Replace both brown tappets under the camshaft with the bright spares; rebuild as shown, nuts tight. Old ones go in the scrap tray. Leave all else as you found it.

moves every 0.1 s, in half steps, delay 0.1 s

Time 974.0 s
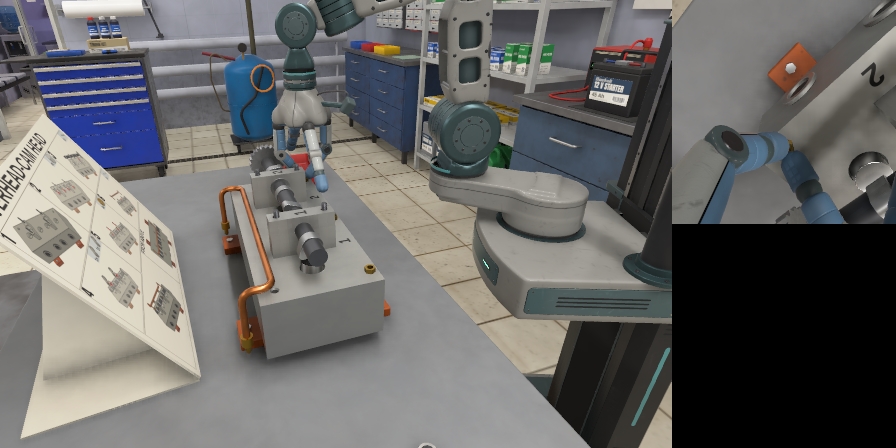C528 R482573446500600500405500469000t500492658i624500638m500510658r376500638e552489449

Rt500514492i498500501m500481489r502500501
Rt500525482i495500504m500465472r505500504
Rt500530477i493500506m500459463r507500506
Rt500533473i493500505m500455456r507500505
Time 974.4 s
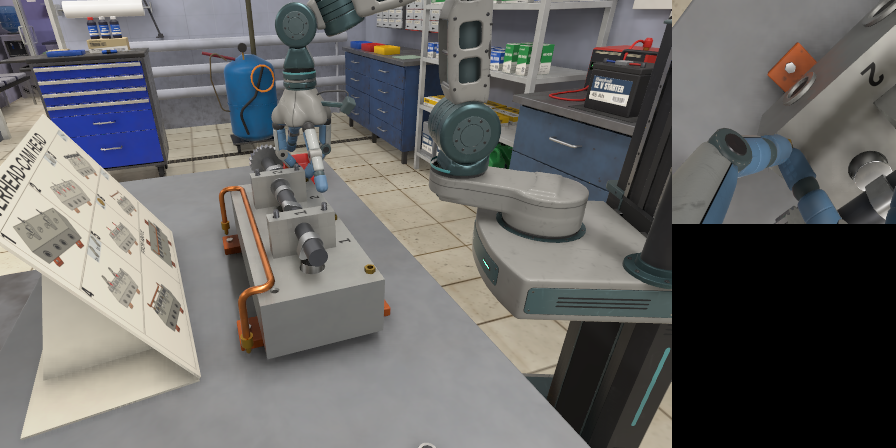C528 R482573446500600500405499469000t500495657i621500641m500507657r379500640e552489449

Ri493500505r507500505
Ri493500505r507500505
Ri493500505r507500505
Ri493500505r507500505
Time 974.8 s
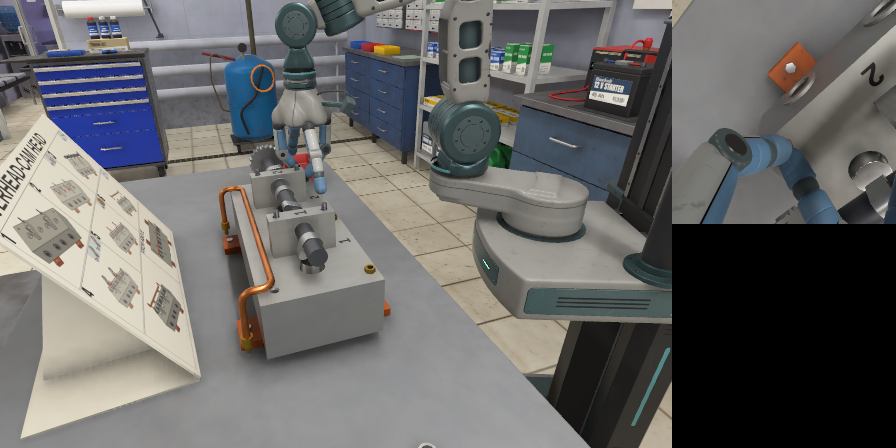C528 R482573446500600500405499469000t500495657i614500646m500507657r386500646e552489449

Ri493500504r507500504
R500490500i493500504r507500504
R500468500i492500504r508500504
R500446500
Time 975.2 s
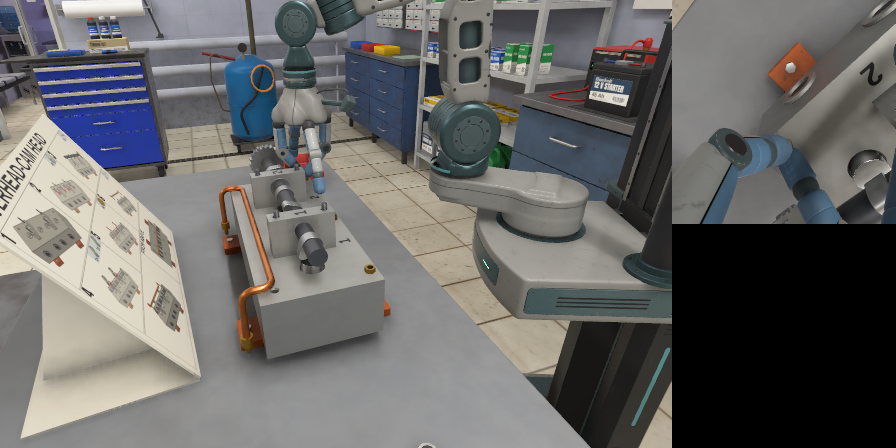C528 R482573446500600500405500469000t500495657i605500651m500507657r395500651e552489449

R500430500i494500503r505500503
R498430498502490500500r504500502
R498442496502470500500
R493464488500450498500
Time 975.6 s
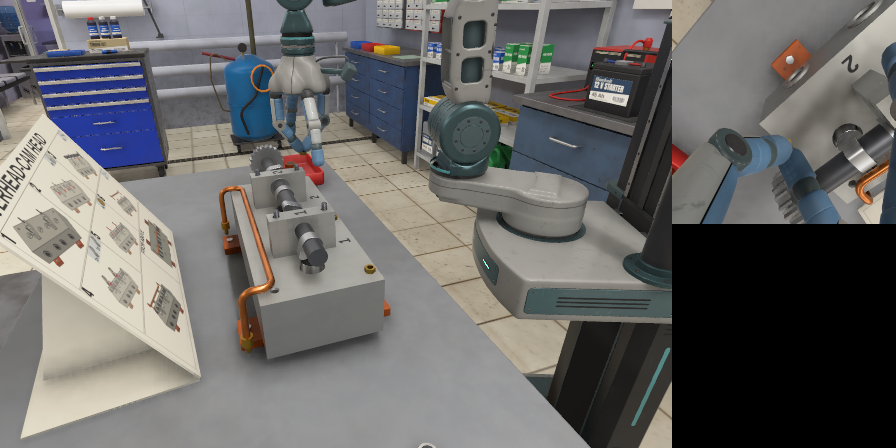C528 R482558446499600500407499464000t500495657i598500655m500507657r401500655e555489449

R487482481500434498500
R480494471500418500500
R476498461500400500500
R473500458500390500500
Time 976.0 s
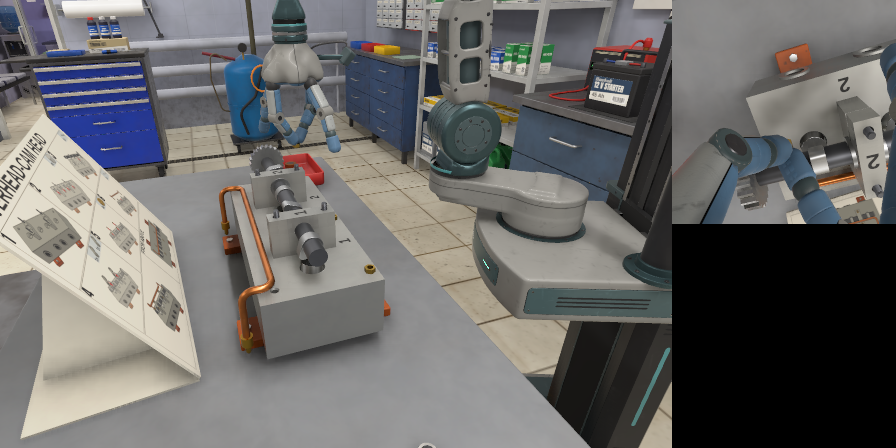C528 R479554441500600500438500421000t500495657i598500655m500507657r403500656e552489449

R471500456502388500500
R471500456500386500500
R473500456500386500500
R473502457500388502500
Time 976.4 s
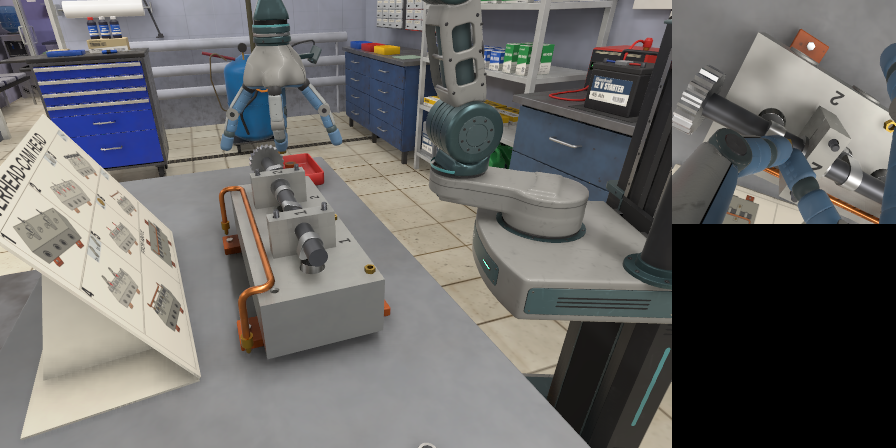C528 R473554432501600500517500401000t500495657i598500655m500507657r403500656e544490447

R473500455500388502500
R473500456500388500500
R474500459500394500500
R478504467500412502500
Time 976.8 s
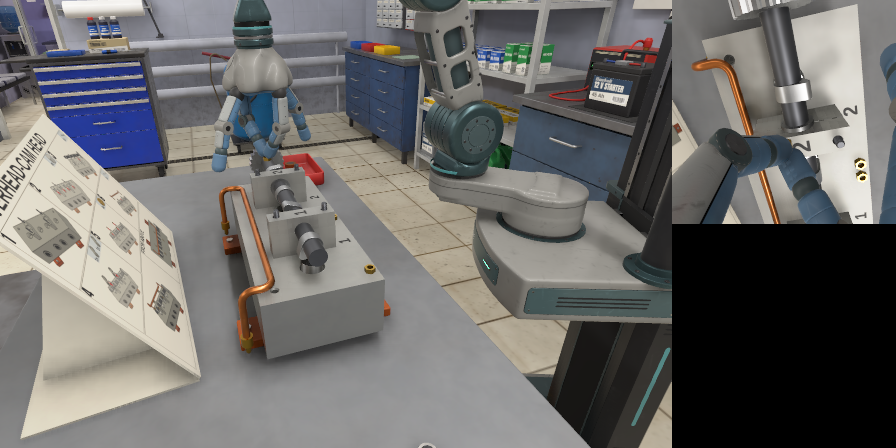C528 R468554424501600500578500437000t500495657i598500655m500507657r403500656e537492443

R485506477500440502500
R491508486500466500500
hold
R500500500498498502500
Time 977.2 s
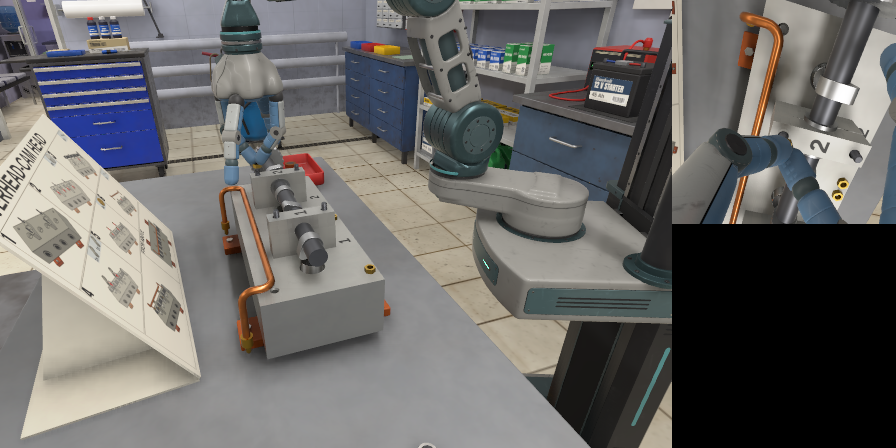C528 R465555418500600501598500480000t500495657i598500655m500507657r403500656e533494440

hold
hold
hold
hold
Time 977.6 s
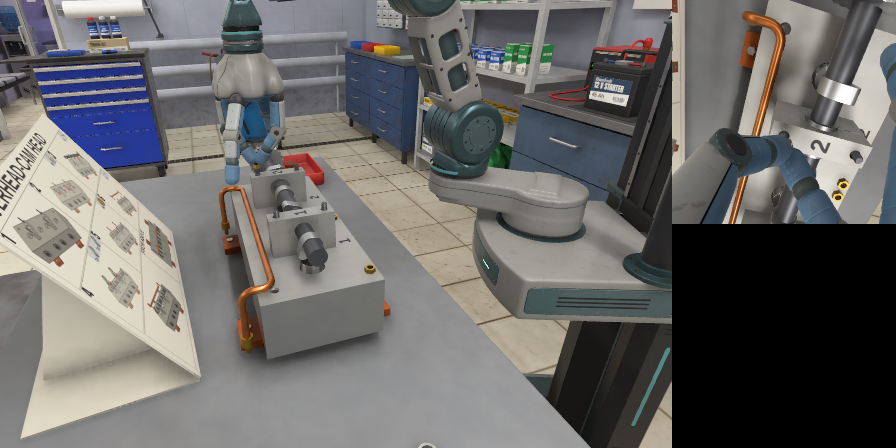C528 R465555418500600500598500481000t500495657i598500655m500507657r403500656e534494441

R498502500
R498506500
R498508500
R500508500
R500510500
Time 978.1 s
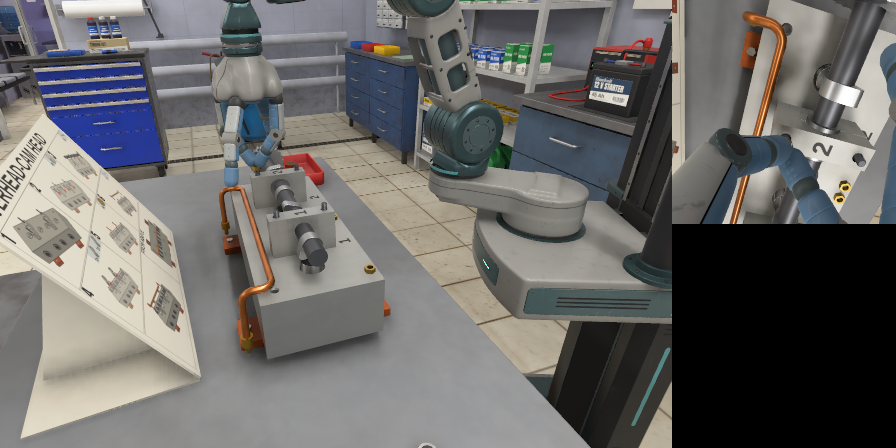C528 R464556418500600500598500481000t500495657i598500655m500507657r403500656e533494441

R500510500
R500506498
R500500500
hold
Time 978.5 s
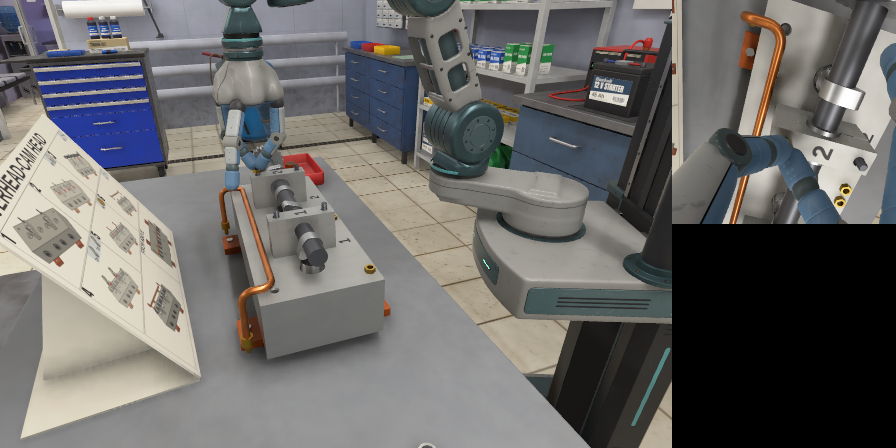C528 R464558418499600500598500481000t500495657i598500655m500507657r403500656e533494441

hold
hold
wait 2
R500500498500548500500
R500500498500598500500
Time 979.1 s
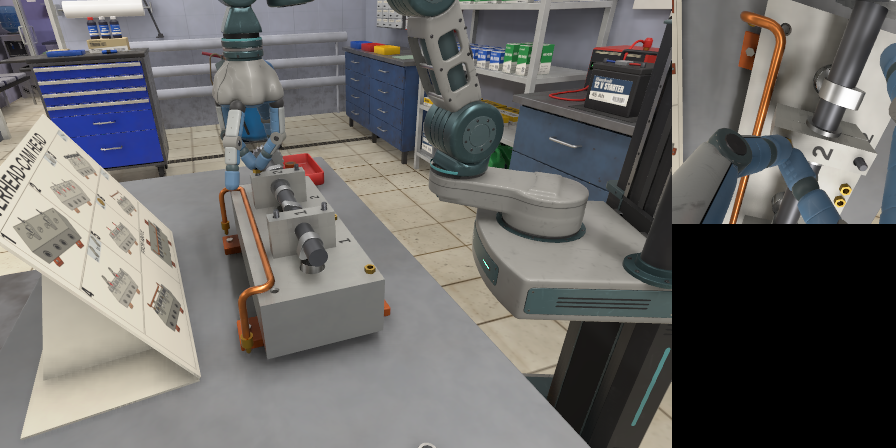C528 R464558418500600500598500481000t500495657i598500655m500507657r403500656e533494441

R500500498500620500500
R500500498500622500500
R500500498500622500500
R500500498500622500500
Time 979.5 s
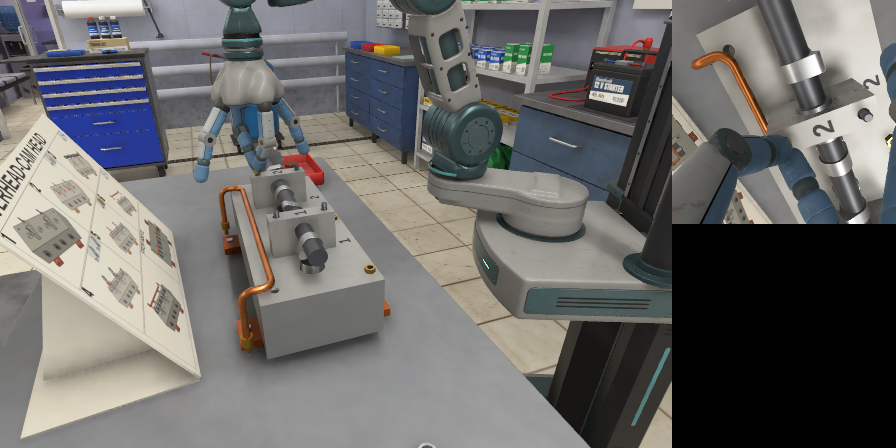C528 R465558418500600500565500424000t500495657i598500655m500507657r403500656e534493439

R500500498500622500500
R498500498500622500500
R498500498498622500500
R498500498498622500500
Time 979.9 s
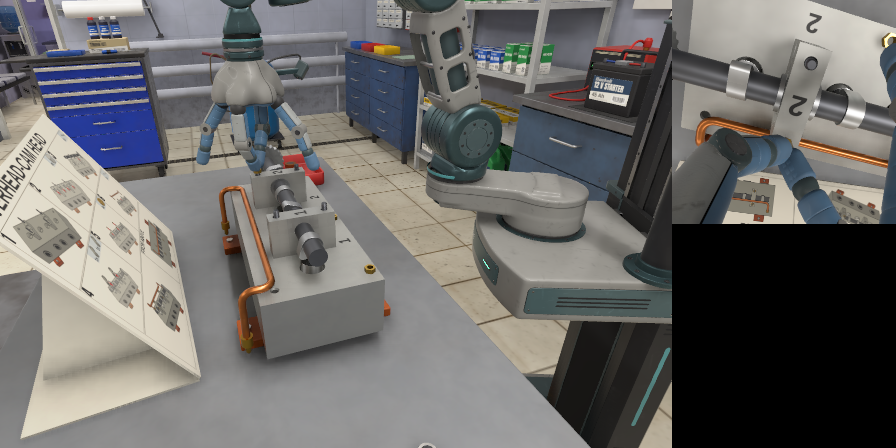C528 R465558418500600501470500405000t500495657i598500655m500507657r403500656e534492437

R498500498500622500500
R498500498500622500500
R498500500500622500500
R498500500500622500500
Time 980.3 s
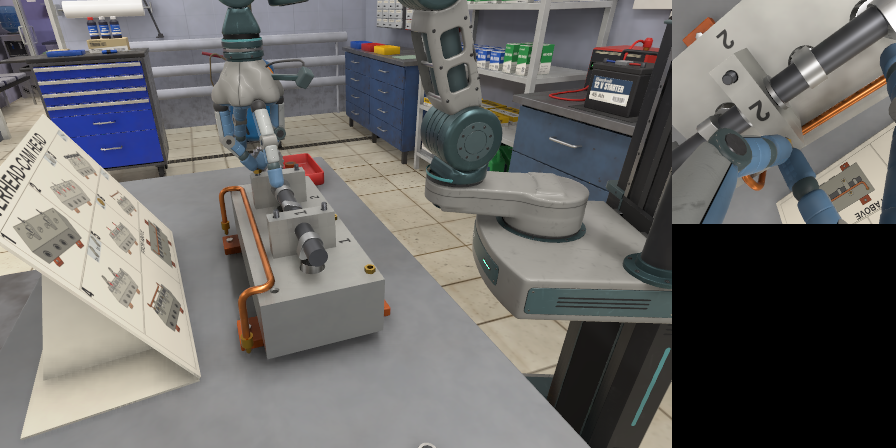C528 R465558418500600500407500464000t500495657i598500655m500507657r403500656e535492434

R498500500500622500500
R498500500500622502500
R498500500500622502500
R498500500498622502500
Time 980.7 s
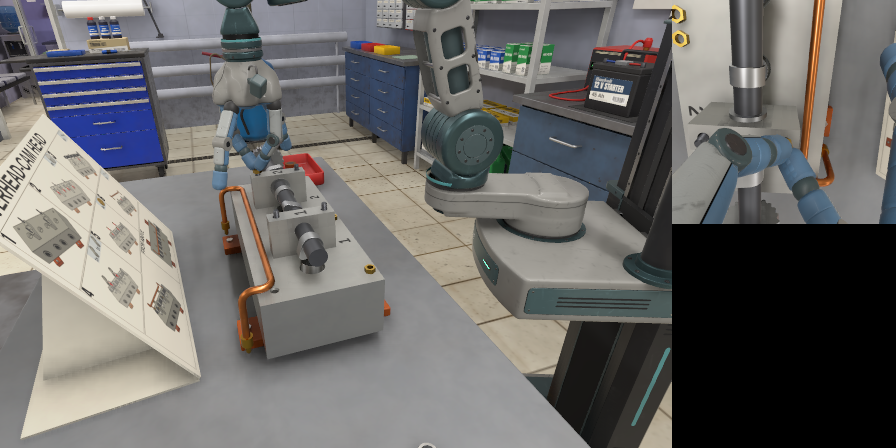C528 R465558418500600501414500551000t500495657i598500655m500507657r403500656e535491430

R498500500498620502500
R498500500500620500500
R498500500500622500500e499500488
R500500502500622500500t500532474m500456457
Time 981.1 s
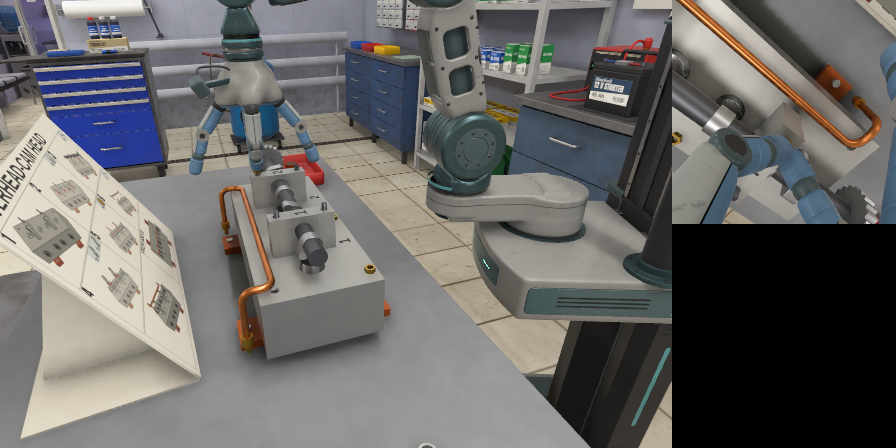C528 R465558418500600500485500599000t500495657i598500655m500507657r403500656e536491426

R500500502500622500500t500523482i507500497m500466470r493500497
R500500500500606500500t500503494i518500490m500490490r485500492
R500500500500522500500t500488500i520500487m500510499r480500488
R500500500500432502500t500487501i516500489m500512501r482500488
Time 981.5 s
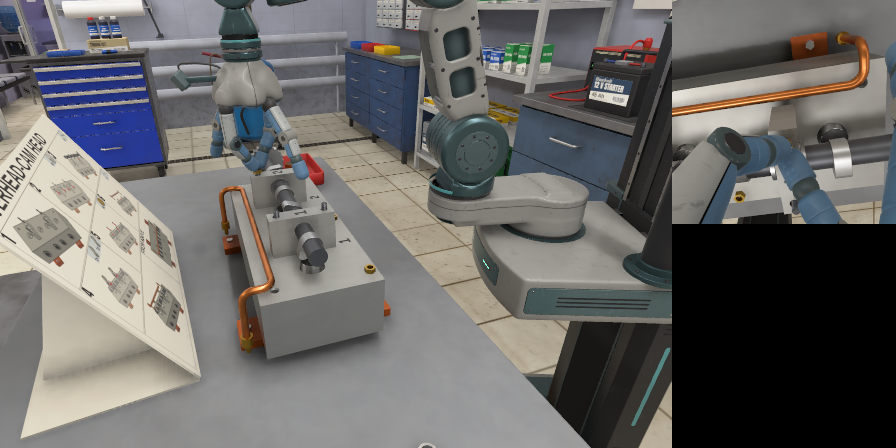C528 R464558418501600500565500576000t500494656i604500653m500507656r397500653e536491423

R500502500500386500500i511500491r487500490
R500502500500378500500t500495501i508500494r492500493
R500500500500378500500
R500500502500378500500
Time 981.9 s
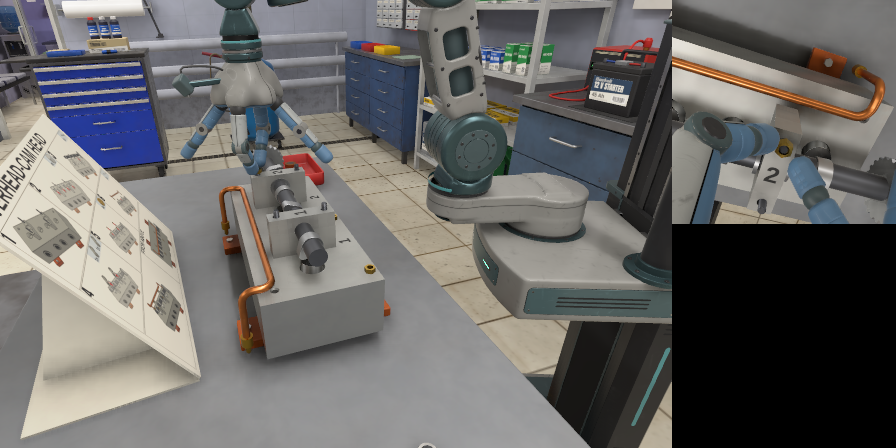C528 R464558418500600500505500600018t500481657i622500640m500518657r378500640e536491426

R500500502500378500500
R500500500500378500500
R500500500500378500500
R500500500500378500500
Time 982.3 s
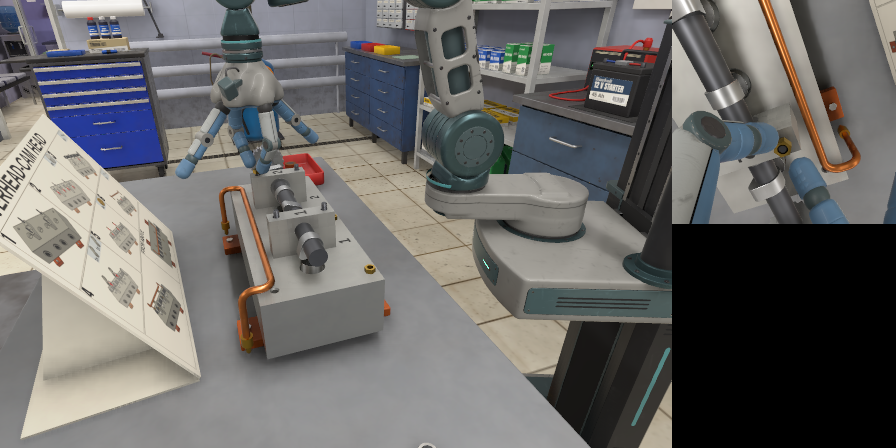C528 R464558418500600500425500566019t500481657i624500638m500519657r376500639e536491430

R500500500500378500500
R500498500500380500500
R500498500500380500500
R500500500500378500500
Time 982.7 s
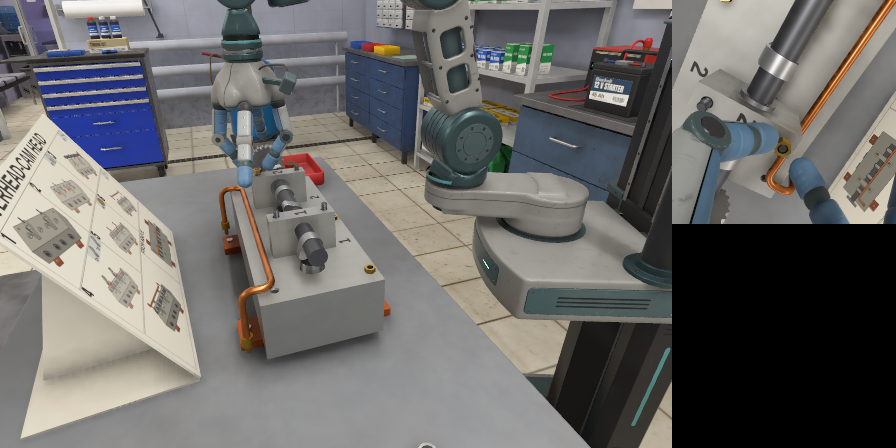C528 R464558418500600500401500483019t500481657i624500638m500519657r376500639e535491433

R500502500502378500500
R500500500502380500500
R502500500500380500500
R502500500500378500500
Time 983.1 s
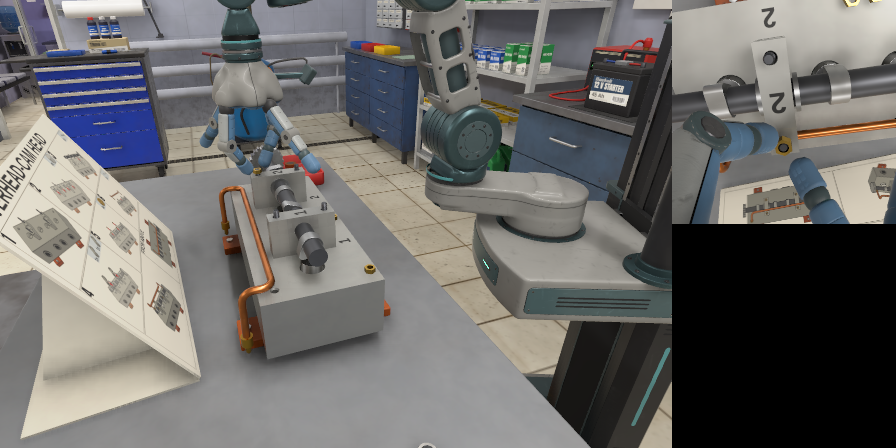C528 R464558418500600500452500412019t500481657i624500638m500519657r376500639e534492436

R500500500500378500500
R500500500500378500500
R500504500500380500500
R500508502500380500500t500504500m500495500
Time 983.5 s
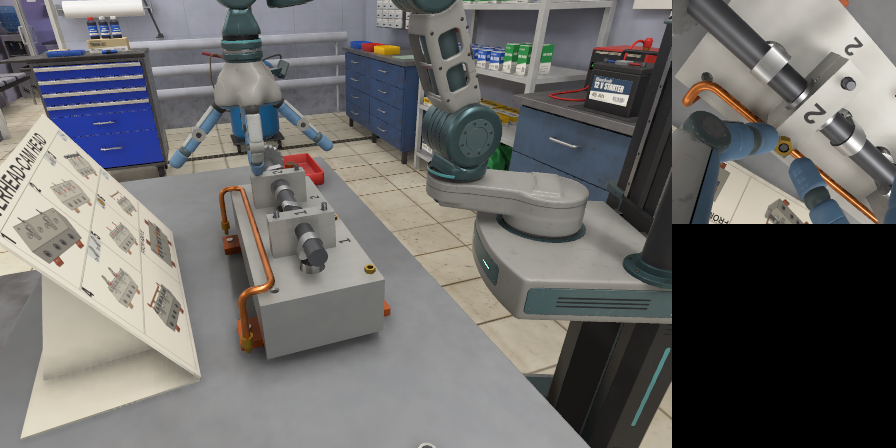C528 R464558418500600500539500408019t500481657i624500638m500519657r376500639e534493438

R500508500500378500500
R500504500500386500500t500505500m500495500
R500500500500428500500t500505500m500495500
R500500500500474502500t500505500m500501500
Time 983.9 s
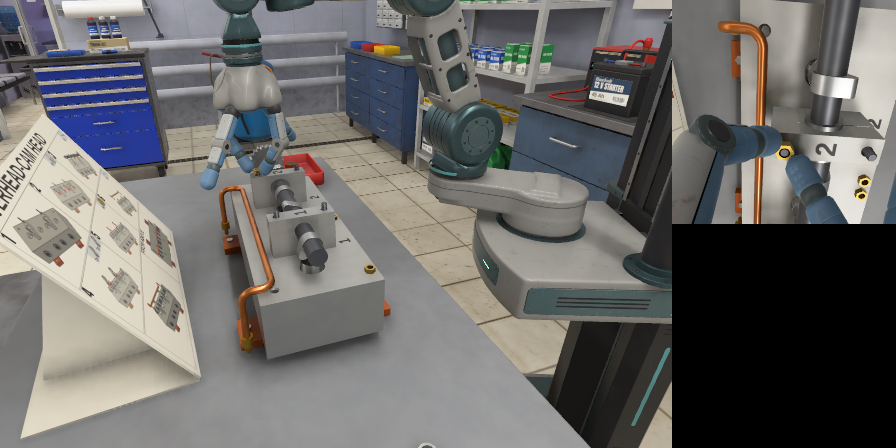C528 R464560418501600500592500461012t500484657i624500638m500516658r376500639e533494440

R500500500t500505497m500490495
Rt500517488i497500503m500471480r503500502
Rt500527479i494500505m500457464r506500505
R500502500500528500500t500526481i493500506m500459464r507500506
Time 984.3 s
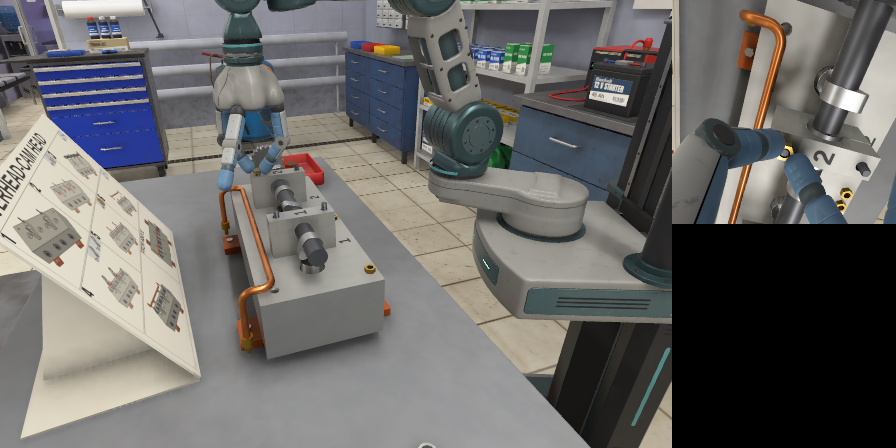C528 R465559418500600500598500482003t500489656i623500639m500512656r377500639e533494440

R498506500500574498500i493500506m500464468r507500505
R498508500500610500500t500523482i493500505m500463466r507500505
R498508500500622500500t500524481i493500505r507500505e500500498
R498508500500624500500i493500505m500463465r507500505
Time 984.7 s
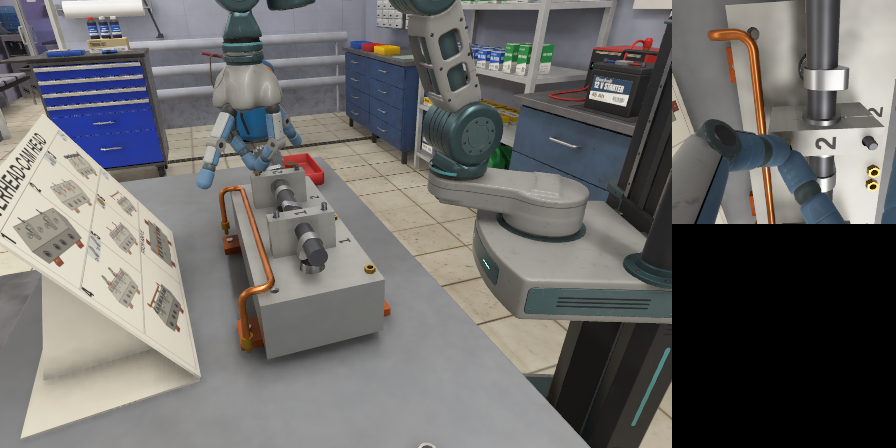C528 R465559418500600500580500440000t500493653i615500646m500507654r385500646e534493439

R498508500500624498500i493500505r507500505
R500508500500624498500i493500505r507500504
R500508500500622500500i496500502r507500504
R500508500500624500500i500500499r506500503
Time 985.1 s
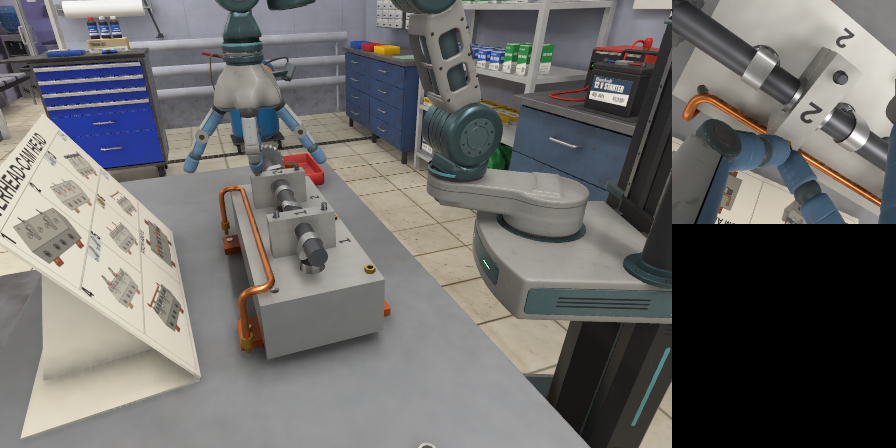C528 R465559418500600500514500401000t500492653i608500651m500507654r392500651e534493438

R500508500500624498500i503500498r506500503
R500508500500624498500
R500508500500622500500i500500499r504500502
R500508500500622500500
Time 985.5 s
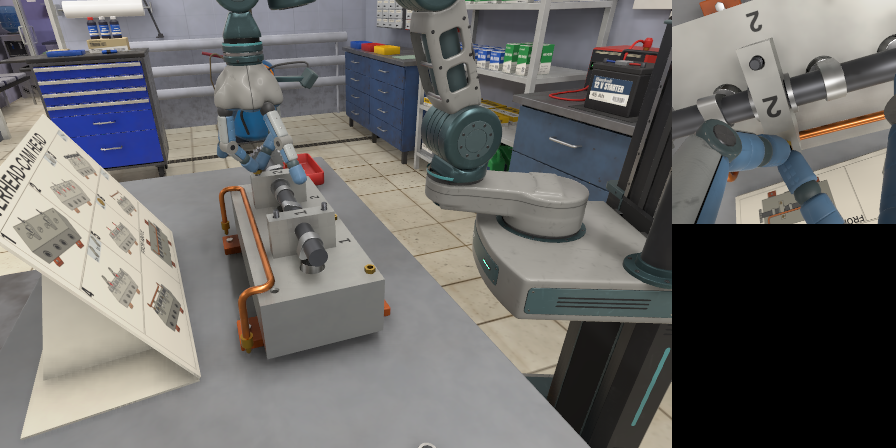C528 R465559418500600500424500435000t500493653i608500651m500507654r400500655e535492435

R500508500500624498500i497500502
R500508500500624498500i493500504
R500508500500624500500
R500508500500624500500i497500501
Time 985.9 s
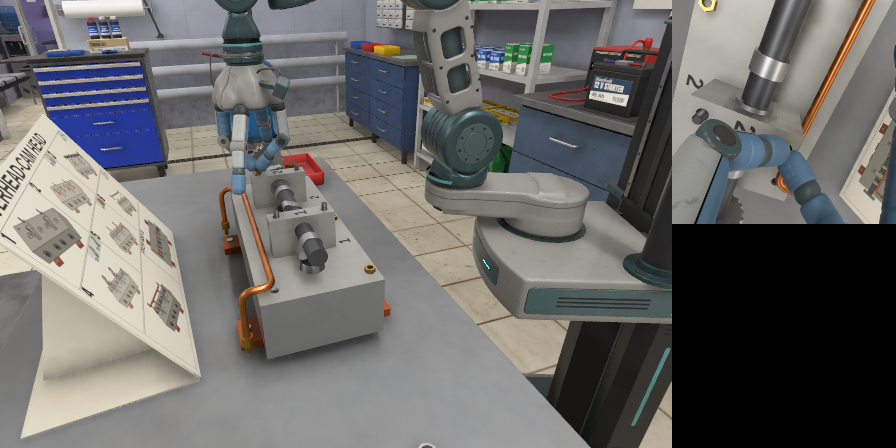C528 R465559418500600500402500519000t500493653i605500652m500507654r402500656e535491432

R500508500500624500500i498500501
R498508500498624500500i498500501
R498508500498624500500i497500501e499500490
R498508498500622500500e499500488
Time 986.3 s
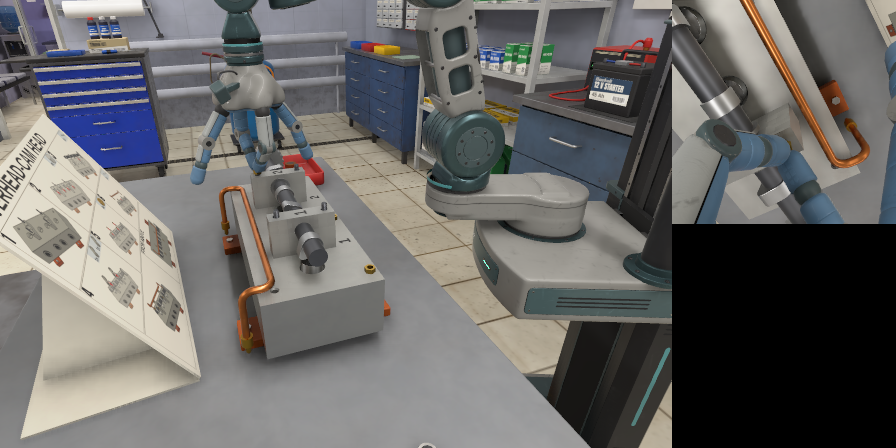C528 R465559418500600500453500588000t500493653i600500655m500507654r402500656e536491428

R498508498500622500500
R498506500500624500500t500521484i502500499m500466470r498500499
R498504500500624500500t500509494i512500494m500482487r488500493
R498500500500570500500t500494502i520500488m500504500r485500491
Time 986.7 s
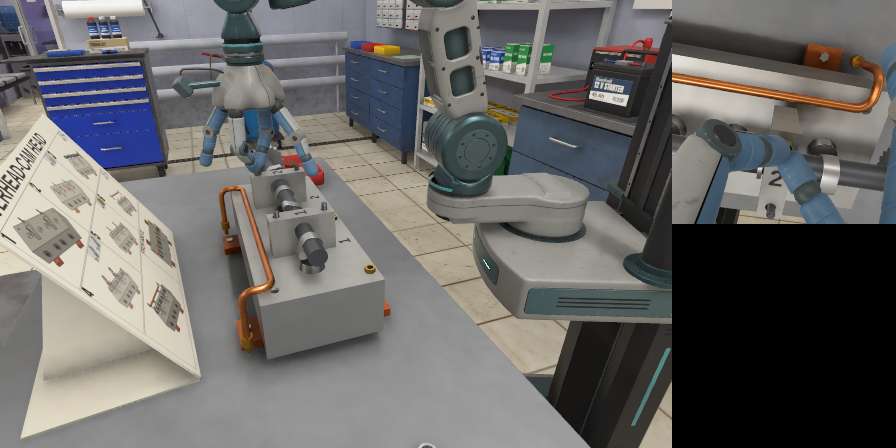C528 R465559418500600500540500592000t500492653i598500655m500507654r402500656e536491425

R498498500500474500500t500488504m500512504r481500488
R498498500500404500500i513500490m500512504r483500487
R500500500500382500500i509500492m500510504r488500490
R502500500500378500500i507500494
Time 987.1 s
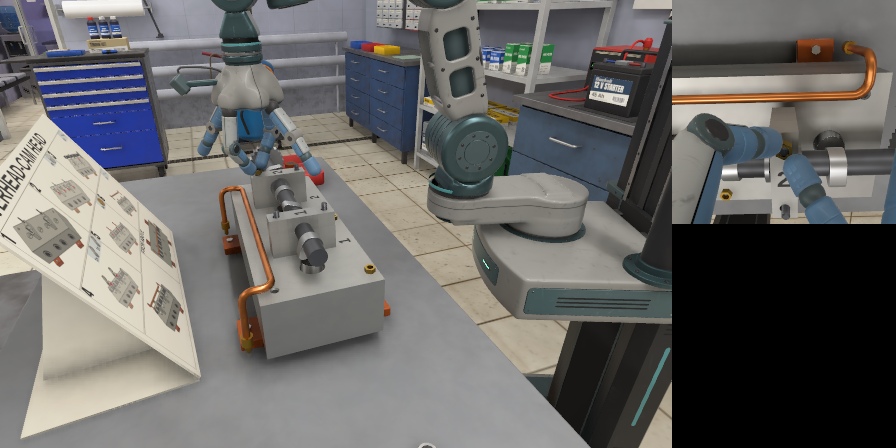C528 R464559418500600500538500593013t500483657i617500644m500515656r383500644e536491425

R500500500500378500500
R500500500500378500500
R500500500500378500500
R500500500500378500500r500500501
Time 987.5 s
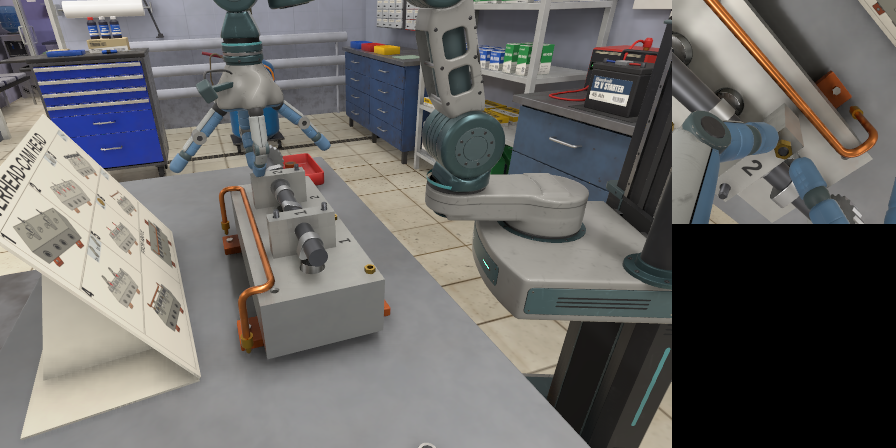C528 R464559418500600500451500587020t500481657i624500638m500519658r376500638e536491429

R500500502500380498500
R500500500500380498500r499500500
R500500500500378500500
R500500500500378500500
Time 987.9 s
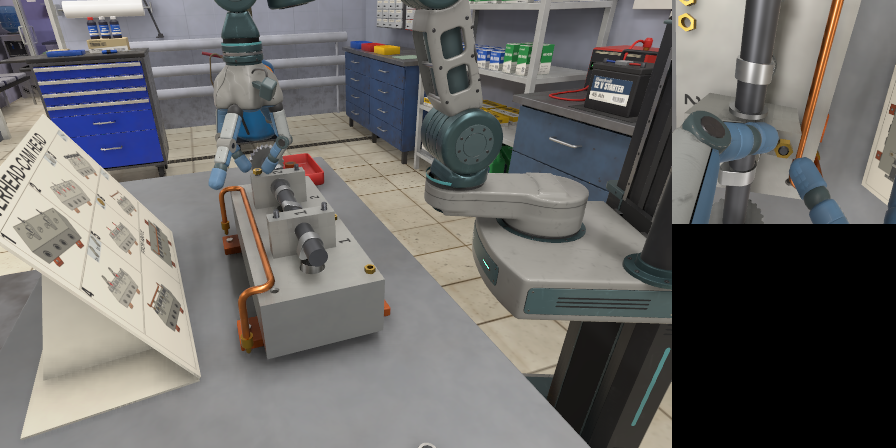C528 R464559418500600500401500517020t500481657i624500638m500519658r376500638e535491432

R500500500500378500500
R500500500500380500500
R500500500500380500500
R500500500500378500500
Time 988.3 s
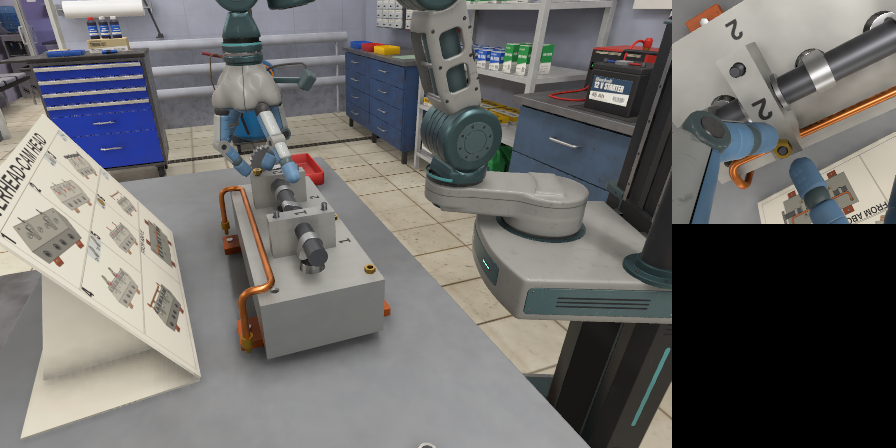C528 R464559418500600500426500433020t500481657i624500638m500519658r375500638e535492435

R500500500500378500500
R500500500500380500500
R500500500500380500500
R500500500500378500500
